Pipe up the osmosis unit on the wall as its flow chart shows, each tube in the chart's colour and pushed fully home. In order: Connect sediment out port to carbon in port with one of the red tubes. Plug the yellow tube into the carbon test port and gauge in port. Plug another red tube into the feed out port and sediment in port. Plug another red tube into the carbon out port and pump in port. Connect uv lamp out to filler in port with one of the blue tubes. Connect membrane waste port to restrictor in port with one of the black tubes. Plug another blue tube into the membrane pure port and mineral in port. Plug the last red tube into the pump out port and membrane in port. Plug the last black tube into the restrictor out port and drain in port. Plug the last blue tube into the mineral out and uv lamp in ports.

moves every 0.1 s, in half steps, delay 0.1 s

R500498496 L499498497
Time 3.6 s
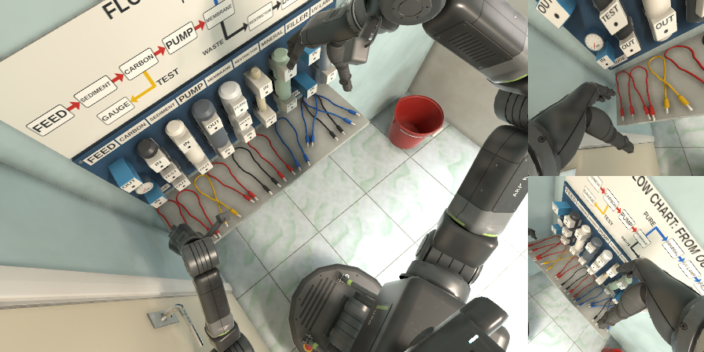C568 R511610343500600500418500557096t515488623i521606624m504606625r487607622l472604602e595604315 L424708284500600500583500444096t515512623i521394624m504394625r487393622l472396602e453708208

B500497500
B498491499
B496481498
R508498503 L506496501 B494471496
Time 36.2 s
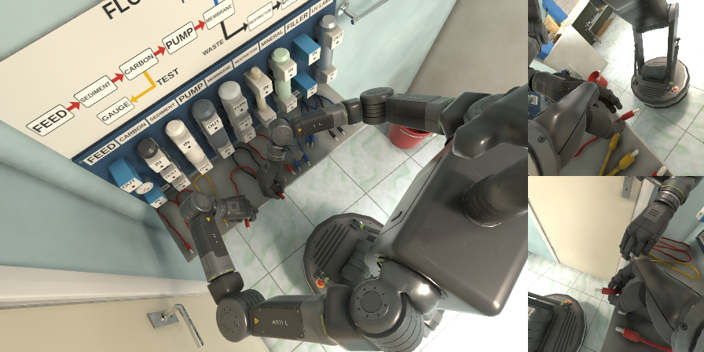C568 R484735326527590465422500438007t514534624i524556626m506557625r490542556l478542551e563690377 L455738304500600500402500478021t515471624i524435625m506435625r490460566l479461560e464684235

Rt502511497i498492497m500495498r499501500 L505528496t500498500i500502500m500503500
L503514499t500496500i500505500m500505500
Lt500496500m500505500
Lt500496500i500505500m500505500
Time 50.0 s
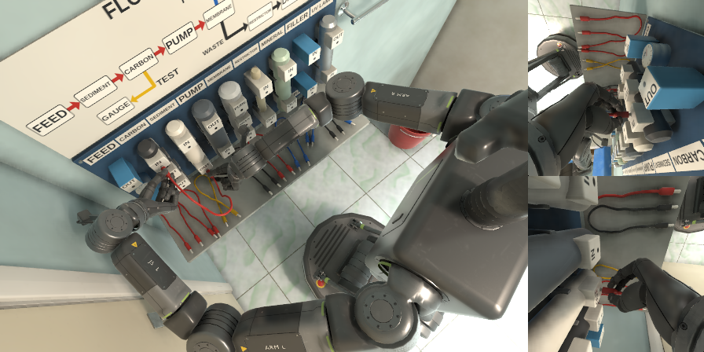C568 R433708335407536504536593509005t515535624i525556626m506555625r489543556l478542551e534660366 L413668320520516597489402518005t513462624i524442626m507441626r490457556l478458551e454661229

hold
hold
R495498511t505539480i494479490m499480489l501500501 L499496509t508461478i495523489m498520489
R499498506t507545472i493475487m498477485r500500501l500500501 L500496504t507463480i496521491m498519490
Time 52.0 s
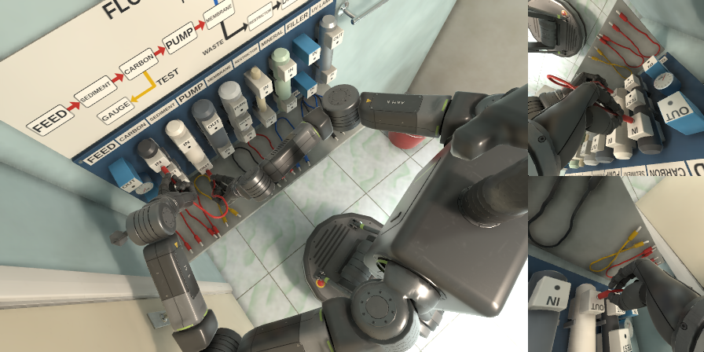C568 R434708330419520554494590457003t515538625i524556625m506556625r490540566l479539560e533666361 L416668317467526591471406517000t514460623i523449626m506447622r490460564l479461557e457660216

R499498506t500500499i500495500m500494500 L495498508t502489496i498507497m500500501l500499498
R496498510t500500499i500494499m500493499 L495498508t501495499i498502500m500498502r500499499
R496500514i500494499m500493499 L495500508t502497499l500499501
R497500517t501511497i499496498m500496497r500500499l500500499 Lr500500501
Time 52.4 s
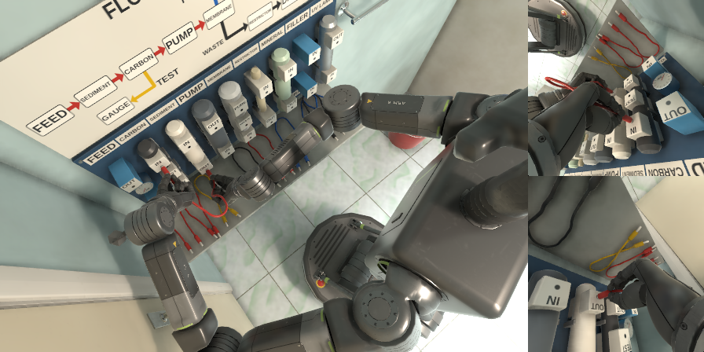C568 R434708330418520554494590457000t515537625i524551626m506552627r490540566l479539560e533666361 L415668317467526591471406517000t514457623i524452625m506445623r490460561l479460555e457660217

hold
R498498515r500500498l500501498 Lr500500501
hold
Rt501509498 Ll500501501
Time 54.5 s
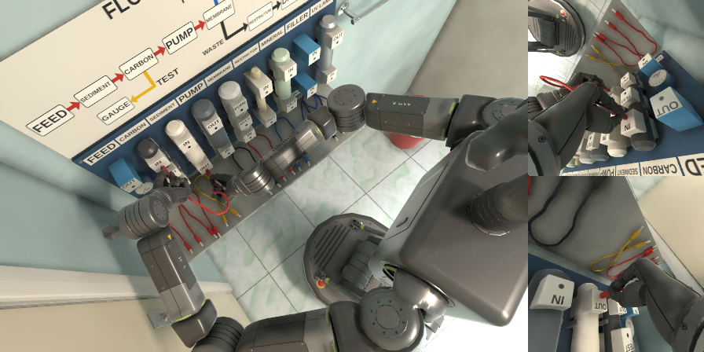C568 R434708332418521552495589456000t514542624i523548625m506554626r490540564l479540557e533666362 L413667320467527590470406518000t514457623i525451625m505438625r490459562l478460556e455660224

R488502538
R491502537 Lt503488495i496509496m500512496
R488502538e498488503 Lt503487495i496509496m501513496l501500499
R486502541 Lt503486494
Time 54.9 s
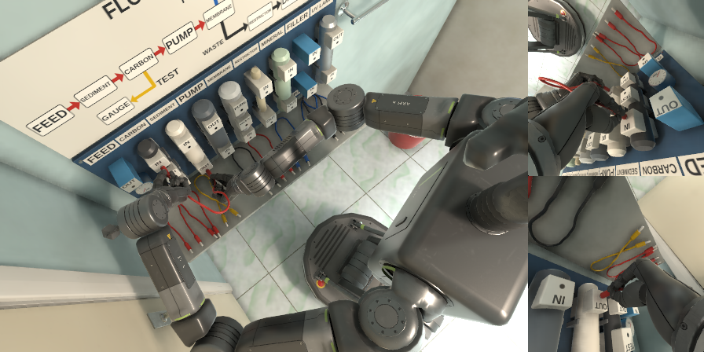C568 R435708332418521553495590456000t514543624i523548625m506554626r490540564l479540557e534666363 L413667320467527591470406518000t514456622i525451625m504438625r490459562l478460556e455660224

R482500543
R480502547 Lt504484493i496511495m501515495r500499499
R482504540
R481502542 Lt504483492i495512495m501516494
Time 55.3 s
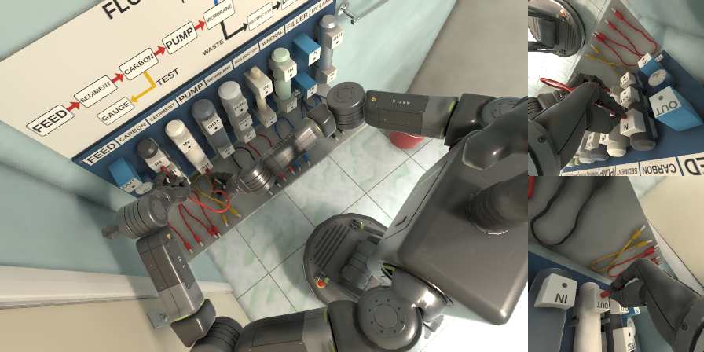C568 R434708333418521553495590456000t514543624i523548625m506554626r490540564l479540557e534665363 L413667320467527591470406518000t514455622i525452625m505437625r490459561l479460555e455660224

Lt504482492
hold
Lt506483492i497507496m499512494r500500499l500500499
Lt507482491
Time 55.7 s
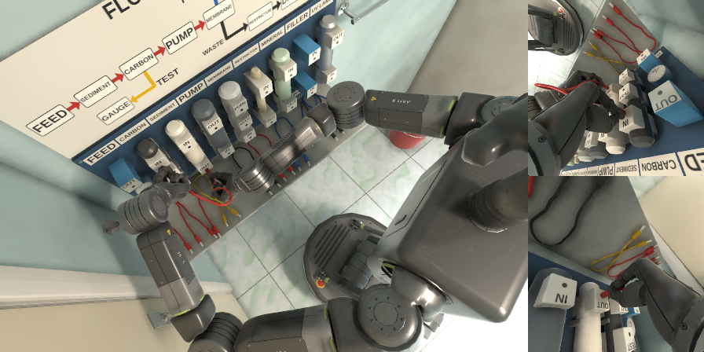C568 R434708333417521552495589455000t514543624i523548625m506554626r490540564l479540557e534665363 L412666323468526591471406517000t511453621i521458623m506444624r490459561l479460555e455660225

Lt507481491m499511495
Lt507480490m500512494
Lt507479490i497506497
R486502538 L493508503t507478489m500513494
R490500527 L496504502t507477488i496508496m499514493
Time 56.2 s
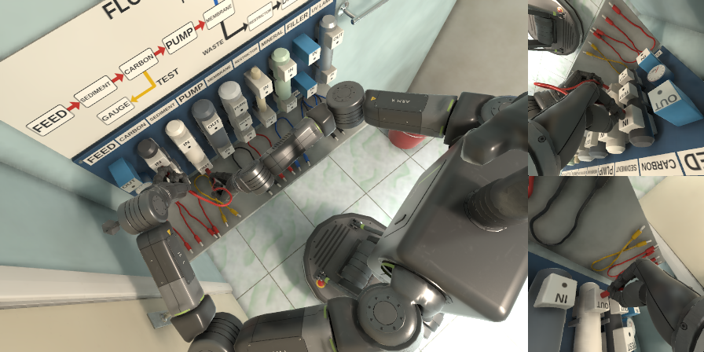C568 R434708333417521552495589455000t514543624i523548625m506554626r490540564l479540557e533665363 L412666323468526591471406516000t511452621i521458622m506444624r490459560l479460554e455660225

R495500516 L499502502t507481490i499507496m499512493
R501498506 L503500499t506496498i502495501m500504497r500500502l500500502
R504498500 L507500497t504513503i503483504m501494500l500500503
L509500494t505519504i503477504m501491501l500500503
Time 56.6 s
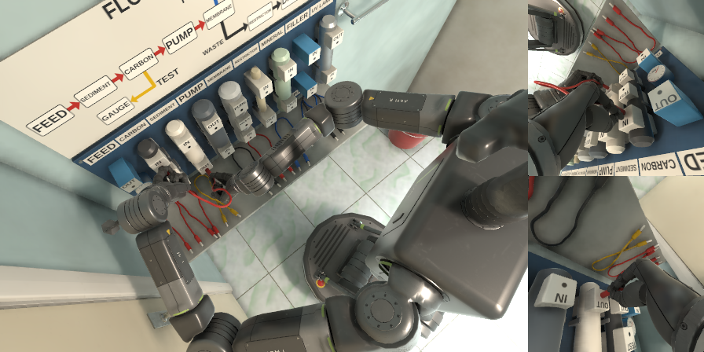C568 R434708333418521554494590456000t514542624i523547625m506554626r490540564l479540557e533665363 L412666323467526591471406517000t511452621i520458622m506443624r490459561l479460555e455660223

L513506487i504475503m500491501r500500502
L518512478i504471504m500494501l500500502
L524518473i504469504m500497500r500500502
L525518475i503470505r500500502
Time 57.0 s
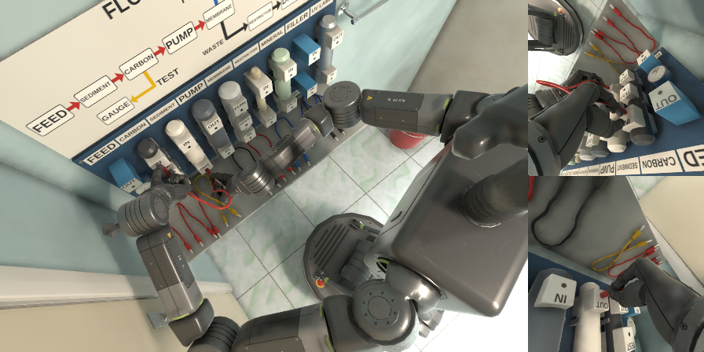C568 R434708333418520554494590457000t514542624i523547624m507554626r490540564l479540557e533665362 L414665320467525591472405516013t515470624i522449619m506433626r490459564l478460558e456660219

L520518484i503470505m501500500l500501501
L513508494i501489503m501501500r500501501
Li499509501m500502500r500501501
L504496498i499515500l501500500
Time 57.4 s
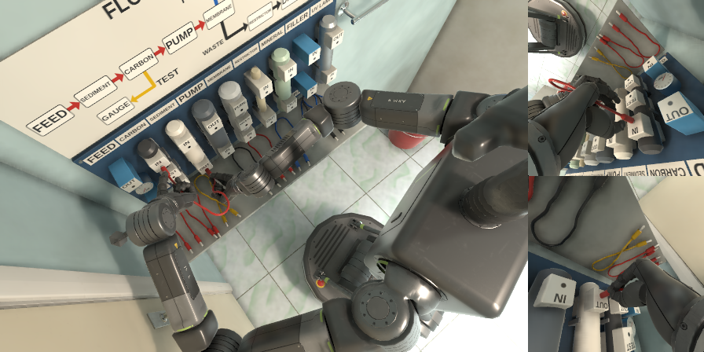C568 R434708333418520554494590457000t513542624i523547624m506554626r490540564l479540557e533665362 L417668317467526591471406517030t515471625i525419625m507433626r490459565l478461560e457660216

Li499512499
Lt500497500i499504500m500503500
L503498499t500495500i500506500m500505500
Lm500506500
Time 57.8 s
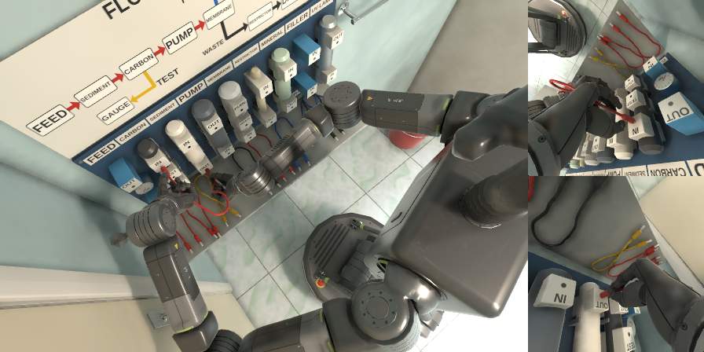C568 R434708333418520554494590457000t513542624i523547624m506554626r490540564l479540557e533665362 L417668317467526591471406517019t515470625i524434626m506436626r490460566l479461560e457660215

Lt500495500i500507500m500506500
Lt500495500i500506500m500506500
Lt500495500i500506500m500506500
Lt500495500i500507500m500506500
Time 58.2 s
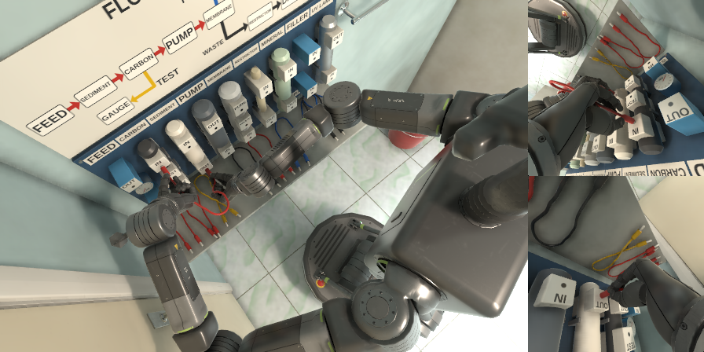C568 R434708333418520554494590457000t513542624i523547624m506554626r490540564l479540557e533665362 L417668316467526591471406517006t515464625i524442626m506444626r490460566l479461560e457660215

Lt499495500i500507500m500506500
Lt499494500i500507499m500507499
Lt500493499i499507498m500505499
Lt500495499i499504499
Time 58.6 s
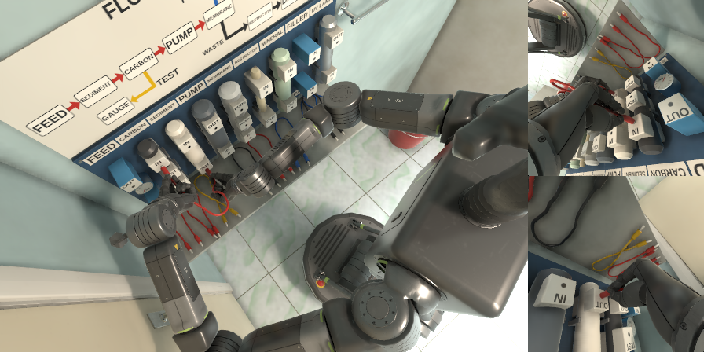C568 R434708333418520554494590457000t513542624i523547624m506554626r490540564l479540557e533665362 L417668316467526591471406517000t515461626i525449626m507447627r490460566l479461560e457660215

Lt503474489i496513495m498515492r500500499l500500499
Lt506455471i492522488m496525483r500500497l500500497
Lt510444455i489527483m495532476
Lt510446456r500500497l501500497
